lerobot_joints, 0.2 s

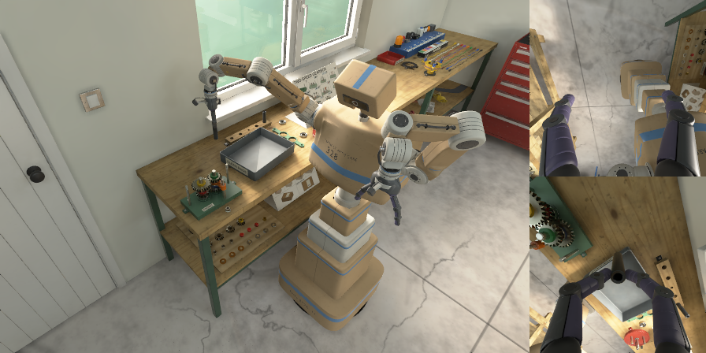R joints 143 22 111 67 69 59 -60, 334 -602 275, -1 0 -100, -52 -85 1, 17, tips 0 -16 146, 0 17 146. L joints 165 23 -133 98 -84 61 -129, 329 281 366, 0 0 -100, 0 -100 0, 126, tips 0 75 146, 0 -74 147. Torso joints 452. Base. Camera 1094 572 1151, -51 -55 -66, -73 68 0
{"right_j1.pos": 142.6, "right_j2.pos": 21.7, "right_j3.pos": 111.3, "right_j4.pos": 67.2, "right_j5.pos": 69.3, "right_j6.pos": 59.2, "right_j7.pos": -59.6, "right_grip.pos": 13, "right_thumb_x.pos": 0.0, "right_thumb_y.pos": -16.5, "right_thumb_z.pos": 145.8, "right_index_x.pos": 0.0, "right_index_y.pos": 17.0, "right_index_z.pos": 145.8, "left_j1.pos": 164.6, "left_j2.pos": 23.5, "left_j3.pos": -133.2, "left_j4.pos": 98.0, "left_j5.pos": -83.9, "left_j6.pos": 61.2, "left_j7.pos": -128.7, "left_grip.pos": 100, "left_thumb_x.pos": 0.0, "left_thumb_y.pos": 74.6, "left_thumb_z.pos": 146.0, "left_index_x.pos": 0.0, "left_index_y.pos": -74.1, "left_index_z.pos": 146.5, "t1.pos": 451.7, "forward.pos": 0.0, "left.pos": 0.0, "turn_left.pos": 0.0}

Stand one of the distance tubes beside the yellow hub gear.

{"right_j1.pos": 143.2, "right_j2.pos": 23.9, "right_j3.pos": 119.4, "right_j4.pos": 60.5, "right_j5.pos": 67.7, "right_j6.pos": 65.0, "right_j7.pos": -54.6, "right_grip.pos": 1, "right_thumb_x.pos": 0.0, "right_thumb_y.pos": -6.3, "right_thumb_z.pos": 142.1, "right_index_x.pos": 0.0, "right_index_y.pos": 2.0, "right_index_z.pos": 140.2, "left_j1.pos": 164.6, "left_j2.pos": 23.5, "left_j3.pos": -133.1, "left_j4.pos": 98.0, "left_j5.pos": -83.9, "left_j6.pos": 61.2, "left_j7.pos": -128.7, "left_grip.pos": 100, "left_thumb_x.pos": 0.0, "left_thumb_y.pos": 74.6, "left_thumb_z.pos": 146.0, "left_index_x.pos": 0.0, "left_index_y.pos": -74.1, "left_index_z.pos": 146.5, "t1.pos": 451.7, "forward.pos": 0.2, "left.pos": 0.0, "turn_left.pos": 0.0}
